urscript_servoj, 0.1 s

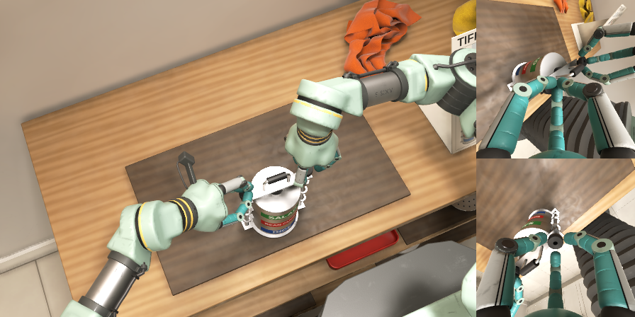R joints 89 8 -76 98 -137 130 29, 438 36 212, 0 0 -100, -97 -25 0, 29, tips 0 -23 146, 19 12 146, -20 11 146. L joints 78 70 -82 121 -76 48 -53, 441 167 211, 20 -80 -57, 13 -56 82, 2, tips 0 10 147, 8 -2 146, -8 -2 146. Torso joints 412. Base. Camera 61 313 1205, 41 -15 -90, -39 -92 -3
servoj([1.5490, 0.1335, -1.3344, 1.7150, -2.3825, 2.2691, 0.5027]) # right
rq_move(202) # right
set_thumb([0.000, -0.023, 0.146]) # right
set_index([0.019, 0.012, 0.146]) # right
set_middle([-0.020, 0.011, 0.146]) # right
servoj([1.3536, 1.2180, -1.4341, 2.1096, -1.3312, 0.8349, -0.9296]) # left
rq_move(252) # left
set_thumb([0.000, 0.010, 0.147]) # left
set_index([0.008, -0.002, 0.146]) # left
set_middle([-0.008, -0.002, 0.146]) # left
set_torso([0.412])
set_base([0.000, 0.000, 0.0000])

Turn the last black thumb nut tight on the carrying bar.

servoj([1.5867, 0.1350, -1.3510, 1.7052, -2.3310, 2.2433, 0.3588]) # right
rq_move(200) # right
set_thumb([0.000, -0.024, 0.146]) # right
set_index([0.020, 0.012, 0.146]) # right
servoj([1.3498, 1.2148, -1.4375, 2.1075, -1.3333, 0.8334, -0.9299]) # left
rq_move(248) # left
set_thumb([0.000, 0.009, 0.147]) # left
set_index([0.008, -0.006, 0.146]) # left
set_middle([-0.008, -0.006, 0.147]) # left
set_base([0.000, 0.000, -0.0002])
